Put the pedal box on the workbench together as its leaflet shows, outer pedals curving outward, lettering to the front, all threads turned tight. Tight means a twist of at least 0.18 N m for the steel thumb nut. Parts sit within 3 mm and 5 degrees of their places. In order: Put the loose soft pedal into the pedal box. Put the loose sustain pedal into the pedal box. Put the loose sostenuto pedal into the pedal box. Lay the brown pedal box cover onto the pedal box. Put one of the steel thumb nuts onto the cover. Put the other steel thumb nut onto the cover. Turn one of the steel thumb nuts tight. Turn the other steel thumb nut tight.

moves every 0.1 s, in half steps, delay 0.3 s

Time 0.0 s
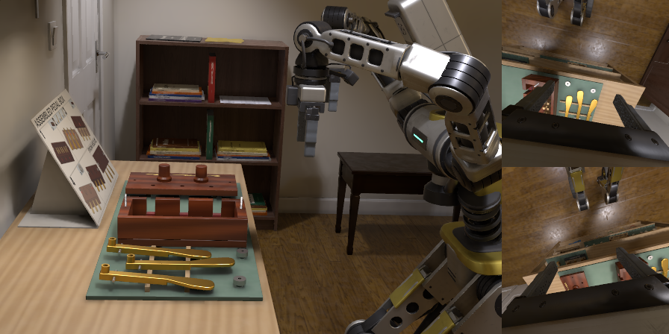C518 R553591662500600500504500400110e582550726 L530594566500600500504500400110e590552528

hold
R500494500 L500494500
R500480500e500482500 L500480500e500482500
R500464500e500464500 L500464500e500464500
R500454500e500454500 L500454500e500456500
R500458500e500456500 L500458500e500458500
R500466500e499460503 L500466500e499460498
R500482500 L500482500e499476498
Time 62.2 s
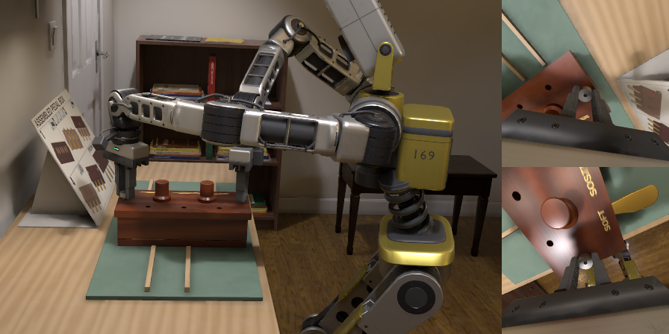C518 R500638611500600500527500596024e526548668 L433638606500600500434500575023e489582560

R500502500499606498500 L500504500500606500500
R500502500500566500500 L500504500500568500500
R500502500502524499500 L500504500500526500500
hold
hold
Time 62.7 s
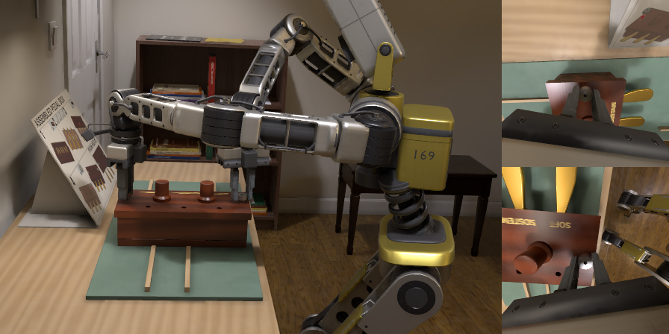C518 R500638611500600500595500531024e526547668 L433638606500600500526500597023e489583560

L500500500
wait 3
R500502500500454500510 L500502500500454500512
R500502500500410500500 L500504500500408500500
R500500500500392500500 L500504500500390500500e500496500
R500498500500392500500 L500500500500388500500
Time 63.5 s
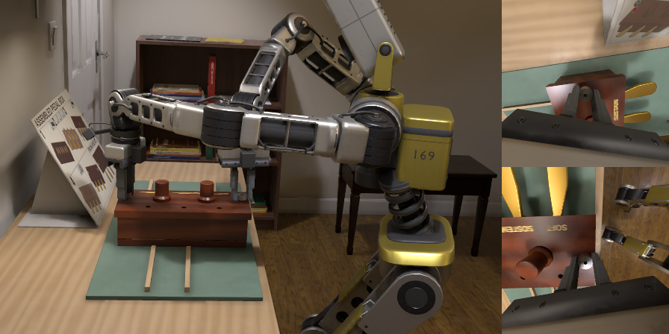C518 R500638611500600500596500530027e527546667 L433638606500600500527500596029e489583560

R500500500500392500500 L500498500500388500500
R498500501500394500500 L500502500502388499500
R500500500500394500500 L500502500500388500500e501494502
R500500500500392500500 L499500498500388500500
R500500500500392500500 L500498500500388500500
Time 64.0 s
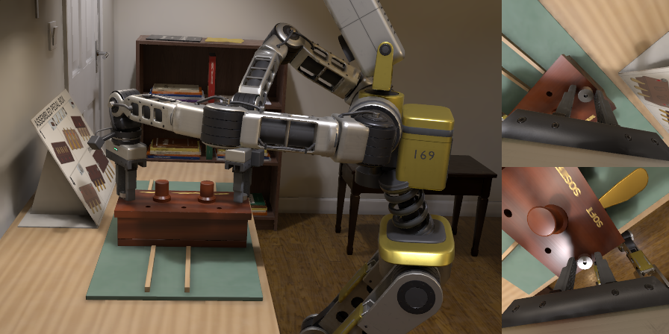C518 R500638611500600500528500596034e522553673 L433639606499600500432500574035e489583560

R499500498500392500500 L500500500502386499500e500494500
R499500498500392500500 L500500500502386499500
R500500500500392500500 L500500500500388500500
R501502502500394500500 L500500500500388500500
R500502500498394501500e494518508 L500500500500388500500e501494502
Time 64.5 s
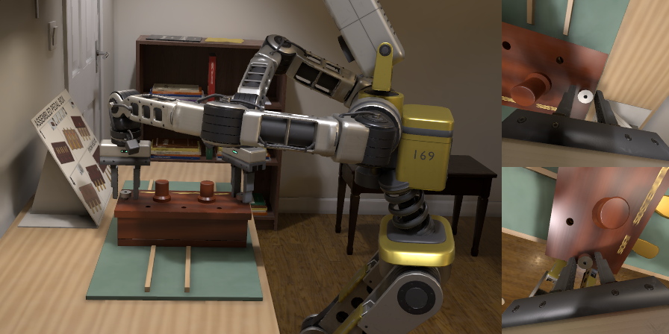C518 R500638611500600500434500575034e518561677 L433639606499600500402499478035e489582560

R500500500500392500500 L500500500502388499500
R502500499500392500500 L500500500502388499500
R500500500500392500500 L500500500502388499500e499492503
R500500500499392498500 L500500500500388500500
R500500500500392500500 L500500500500388500500
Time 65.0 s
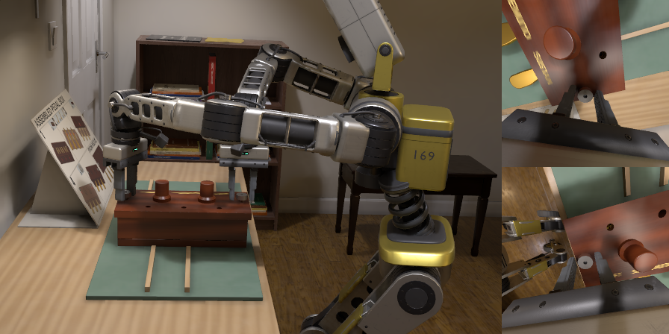C518 R500638611500600500401500486034e516567679 L433639606499600500469500405035e489581560

R500500500500392500500 L500502500500388500500
R500500500500392500500 L500500500502388499500e499494503
R500500500500392500500 L500498500502388499500
R500500500500392500500 L500498500500388500500
R500502500500392500500 L500500500500388500500e501494502
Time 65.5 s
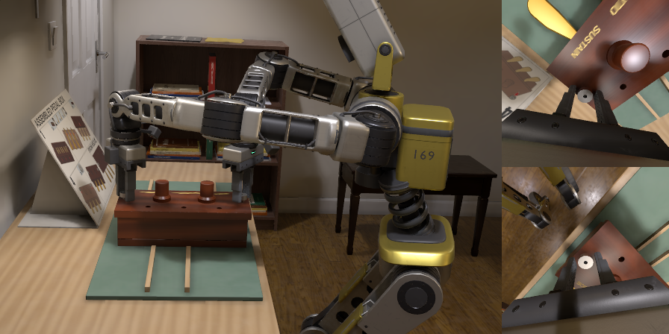C518 R500638611500600500459500409034e515572681 L433639606500600500566500425035e489580560

R500500500500394500500 L500502500500388500500
R500500500500400500500e499504498 L500500500500394500500
R500500500500436500500 L500500500500432500500
R500500500500484500465 L500500500500484500465
R500500500500544500500 L500500500500544500500
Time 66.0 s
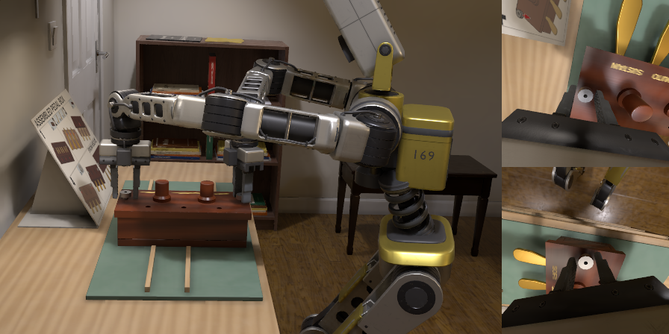C518 R500638611500600500553500415034e514576681 L433639606500600500598500519035e489578561

R500500500500590500500 L500500500500588500500e501498497
R500500500500610500500 L500500500500608500500
R500500500500614500500 L500500500500614500500
R498500501500612500500 L500500500500614500500
R498500501500612500500 L500500500500614500500e501502497
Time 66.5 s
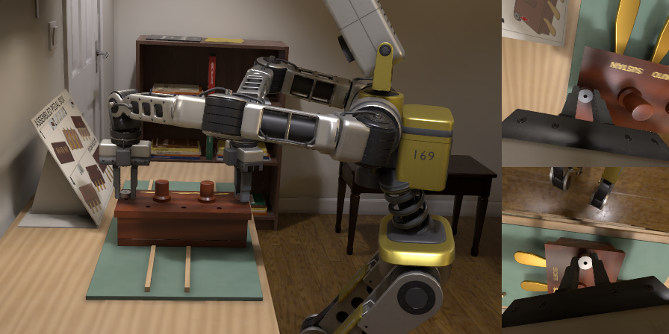C518 R500638611500600500531500405023e514575681 L433639606500600500600500496024e489579561

R498500501502614499500 L500500500500612500500
R498500501502614499500 L500500500500612500500
R498500501500614500500 L500500500500614500500
R499500503500612500500e506476494 L500500500500614500500e499500498
R501502502500612500500 L500500500500612500500
